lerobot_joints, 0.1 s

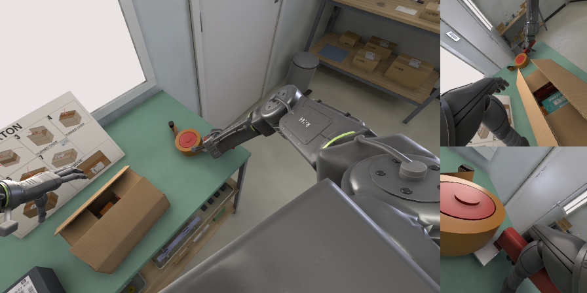R joints 61 30 -122 63 19 -50 127, 566 -297 838, 11 -9 -99, 82 -55 14, 36, tips 3 -18 97, 17 32 96, 4 31 94, -6 25 83, -19 37 87. L joints 26 42 -30 100 -111 70 148, 503 196 1039, 0 0 -100, -51 86 0, 81, tips 13 27 94, 18 -105 94, 3 -106 95, -11 -106 92, -25 -102 74. Torso joints 917. Base. Head -32 56. Camera 116 -38 1576, 48 -30 -83, -53 -85 0
{"right_j1.pos": 61.5, "right_j2.pos": 29.7, "right_j3.pos": -122.2, "right_j4.pos": 62.9, "right_j5.pos": 18.8, "right_j6.pos": -49.9, "right_j7.pos": 126.9, "right_grip.pos": 45, "right_thumb_x.pos": 2.7, "right_thumb_y.pos": -17.5, "right_thumb_z.pos": 97.0, "right_index_x.pos": 16.7, "right_index_y.pos": 31.7, "right_index_z.pos": 95.8, "right_middle_x.pos": 4.2, "right_middle_y.pos": 31.1, "right_middle_z.pos": 94.4, "right_ring_x.pos": -5.9, "right_ring_y.pos": 25.0, "right_ring_z.pos": 82.8, "right_little_x.pos": -19.1, "right_little_y.pos": 36.7, "right_little_z.pos": 87.3, "left_j1.pos": 26.4, "left_j2.pos": 42.4, "left_j3.pos": -29.5, "left_j4.pos": 99.9, "left_j5.pos": -111.4, "left_j6.pos": 69.5, "left_j7.pos": 148.0, "left_grip.pos": 100, "left_thumb_x.pos": 12.8, "left_thumb_y.pos": 26.7, "left_thumb_z.pos": 93.7, "left_index_x.pos": 17.8, "left_index_y.pos": -105.1, "left_index_z.pos": 93.9, "left_middle_x.pos": 3.3, "left_middle_y.pos": -105.8, "left_middle_z.pos": 95.3, "left_ring_x.pos": -10.7, "left_ring_y.pos": -106.2, "left_ring_z.pos": 91.7, "left_little_x.pos": -24.7, "left_little_y.pos": -101.5, "left_little_z.pos": 74.3, "t1.pos": 917.1, "forward.pos": 0.0, "left.pos": 0.0, "turn_left.pos": 0.0, "pan.pos": -32.1, "tilt.pos": 55.5}

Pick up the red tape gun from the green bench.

{"right_j1.pos": 60.1, "right_j2.pos": 29.4, "right_j3.pos": -122.3, "right_j4.pos": 64.6, "right_j5.pos": 11.0, "right_j6.pos": -56.1, "right_j7.pos": 132.9, "right_grip.pos": 41, "right_thumb_x.pos": 2.0, "right_thumb_y.pos": -16.1, "right_thumb_z.pos": 97.5, "right_index_x.pos": 16.6, "right_index_y.pos": 27.5, "right_index_z.pos": 92.9, "right_middle_x.pos": 4.2, "right_middle_y.pos": 31.0, "right_middle_z.pos": 94.3, "right_ring_x.pos": -4.7, "right_ring_y.pos": 22.5, "right_ring_z.pos": 79.3, "right_little_x.pos": -18.9, "right_little_y.pos": 36.9, "right_little_z.pos": 87.4, "left_j1.pos": 26.3, "left_j2.pos": 42.4, "left_j3.pos": -29.5, "left_j4.pos": 99.9, "left_j5.pos": -111.4, "left_j6.pos": 69.5, "left_j7.pos": 148.0, "left_grip.pos": 100, "left_thumb_x.pos": 12.8, "left_thumb_y.pos": 26.9, "left_thumb_z.pos": 93.6, "left_index_x.pos": 17.8, "left_index_y.pos": -105.2, "left_index_z.pos": 93.8, "left_middle_x.pos": 4.0, "left_middle_y.pos": -106.0, "left_middle_z.pos": 95.2, "left_ring_x.pos": -10.7, "left_ring_y.pos": -106.4, "left_ring_z.pos": 91.6, "left_little_x.pos": -24.8, "left_little_y.pos": -101.6, "left_little_z.pos": 74.3, "t1.pos": 917.2, "forward.pos": 0.1, "left.pos": -0.2, "turn_left.pos": 0.0, "pan.pos": -32.0, "tilt.pos": 55.6}
